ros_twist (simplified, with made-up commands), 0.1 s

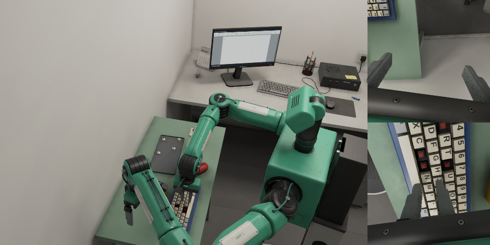R 463 132 65, 0 0 -100, 98 21 0, 22. L 519 430 273, 0 0 -100, 0 100 0, 110. Base. Camera 34 1175 1317, 32 -74 -59, -90 -43 4

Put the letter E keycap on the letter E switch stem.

right_twist: {linear: {x: 0.126, y: -0.182, z: 0.011}, angular: {x: -0.02, y: -0.01, z: -0.23}}
right_gripper: {position: 0.022}
left_twist: {linear: {x: 0.000, y: 0.000, z: 0.000}, angular: {x: 0.00, y: 0.00, z: 0.00}}
left_gripper: {position: 0.110}
cmd_vel: {linear: {x: 0.000, y: 0.000}, angular: {z: 0.00}}
